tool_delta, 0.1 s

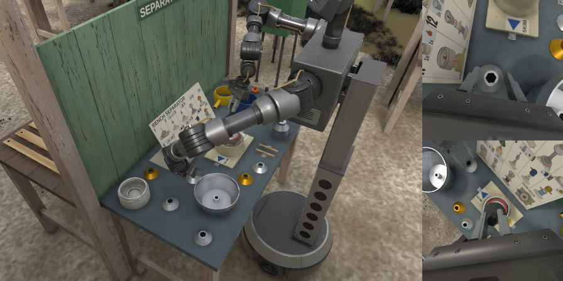R 105 920 1210, -31 94 -18, -49 0 87, 21. L -82 1141 997, 33 82 47, 82 0 -58, 56. Base. Camera 1194, 0 69 73, 100 0 0

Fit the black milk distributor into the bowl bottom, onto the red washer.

R495500511500501500479 L493500511500500500500 B500500500
